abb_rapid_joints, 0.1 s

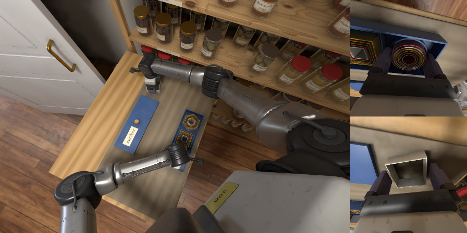R joints 47 22 -56 54 50 -78 -20, 612 -241 45, 0 0 -100, 70 -71 0, 90. L joints 53 4 -113 107 47 -81 -40, 221 -69 51, 0 0 -100, -43 90 0, 74. Torso joints 535. Base. Camera 199 -35 795, 23 -21 -95, -67 -74 0
T_ROB_R: MoveAbsJ [47.4,21.8,-55.9,53.9,50.2,-78.1,-20.4], vmax, fine, tool0;
T_ROB_R: g_MoveTo 89.7;
T_ROB_L: MoveAbsJ [52.7,3.8,-112.8,106.8,46.6,-81.2,-40.2], vmax, fine, tool0;
T_ROB_L: g_MoveTo 74.4;
Set_torso [534.9];
Set_base [0.0,0.0,0.0];

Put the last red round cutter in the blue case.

T_ROB_R: MoveAbsJ [47.3,22.0,-55.8,54.1,50.3,-78.2,-20.4], vmax, fine, tool0;
T_ROB_R: g_MoveTo 60.7;
T_ROB_L: MoveAbsJ [52.6,3.8,-112.8,106.6,46.5,-81.1,-40.3], vmax, fine, tool0;
T_ROB_L: g_MoveTo 89.4;
